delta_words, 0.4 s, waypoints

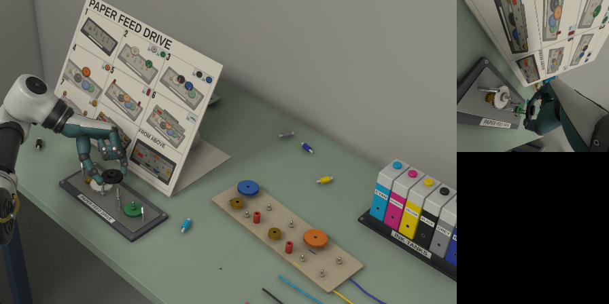R -192 966 1105, 39 71 -59, 85 -3 53, 23, tips 13 20 124, 15 71 125, 7 44 67, -10 42 59, -21 40 53. Base. Camera 1042, 3 63 78, 100 -5 0

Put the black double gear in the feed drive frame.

R left 22 down 18 away 7 tipaway 0 close 15t502509499i501491498m500500498r500501498l500501499 B500500500
